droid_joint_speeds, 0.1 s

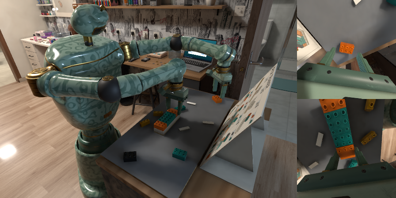R joints 106 -11 -89 62 -125 113 125, 522 107 56, -1 -1 -100, -100 -1 1, 47. L joints 115 40 -107 57 135 -104 95, 646 373 62, 0 0 -100, -74 68 0, 66. Torso joints 209. Base. Camera 856 -522 544, -52 68 -51, 81 59 -5

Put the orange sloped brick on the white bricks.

[-0.07, 0.00, -0.02, 0.01, -0.03, -0.06, 0.04, 0.67, 0.00, 0.00, 0.00, -0.01, 0.00, 0.00, 0.00, 0.40, -0.001, 0.000, 0.000, 0.00]
